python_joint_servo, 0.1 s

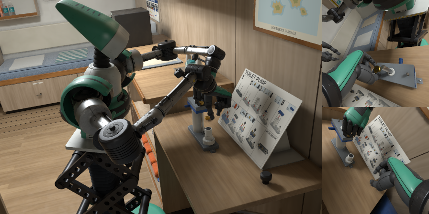R joints 95 60 -69 113 94 -71 3, 490 -142 1043, 0 -1 -100, 65 76 -1, 10, tips 15 29 124, 15 65 125, 7 43 74, -10 40 66, -22 39 59. L joints 101 43 -86 93 128 -86 -74, 442 93 989, -2 0 -100, 58 82 -1, 11, tips 17 -30 123, 15 -66 125, 7 -45 70, -10 -42 62, -21 -41 56. Torso joints 221. Base. Camera 434 -1132 1550, -13 90 -42, 99 9 -10
right.servo_j([1.665, 1.055, -1.206, 1.969, 1.633, -1.233, 0.055])
right.gripper.move(0.010)
right.move_thumb(0.015, 0.029, 0.124)
right.move_index(0.015, 0.065, 0.125)
right.move_middle(0.007, 0.043, 0.074)
right.move_ring(-0.010, 0.040, 0.066)
right.move_little(-0.022, 0.039, 0.059)
left.servo_j([1.763, 0.759, -1.497, 1.630, 2.240, -1.505, -1.297])
left.gripper.move(0.011)
left.move_thumb(0.017, -0.030, 0.123)
left.move_index(0.015, -0.066, 0.125)
left.move_middle(0.007, -0.045, 0.070)
left.move_ring(-0.010, -0.042, 0.062)
left.move_little(-0.021, -0.041, 0.056)
torso.move(0.221)
base.move(0.000, 0.000, 0.000)

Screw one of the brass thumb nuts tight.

right.move_middle(0.006, 0.044, 0.074)
left.gripper.move(0.000)
left.move_thumb(0.014, -0.040, 0.121)
left.move_index(0.016, -0.055, 0.123)
left.move_middle(0.007, -0.045, 0.069)
left.move_little(-0.022, -0.041, 0.056)
